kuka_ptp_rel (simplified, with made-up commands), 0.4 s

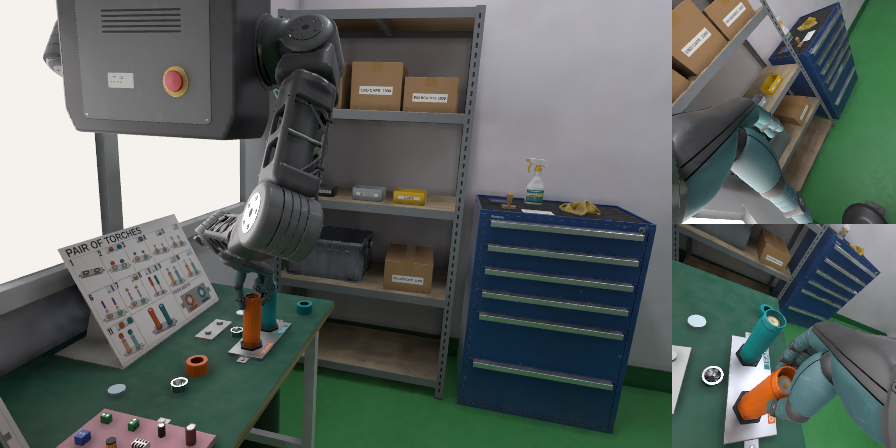R joints -40 8 -43 114 -59 -70 82, 187 -67 127, 0 1 -100, 88 -48 -1, 34, tips 16 20 124, 25 69 125, 6 70 125, -10 42 56. L joints 62 -5 -6 73 19 -101 -18, 680 99 589, 0 1 -100, -82 58 0, 96, tips 15 12 123, 21 -106 124, 4 -106 125, -13 -107 122. Torso joints 555. Base. Camera -742 -505 563, 94 24 -22, 26 -97 4

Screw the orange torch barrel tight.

R: PTP_REL {A1 3.99, A2 -0.42, A3 -2.76, A4 -2.00, A5 1.56, A6 -9.71, A7 9.04}
R: GRIP(19.8)
R: SET_thumb({thumb_x -1.5, thumb_y -3.8, thumb_z 2.1})
R: SET_index({index_x -0.4, index_y 2.5, index_z 0.0})
R: SET_middle({middle_x 0.4, middle_y 1.5, middle_z 0.8})
R: SET_ring({ring_x 0.0, ring_y 1.0, ring_z -0.9})
L: PTP_REL {A1 0.07, A2 -0.01, A3 0.01, A4 -0.03, A5 0.00, A6 -0.04, A7 0.02}
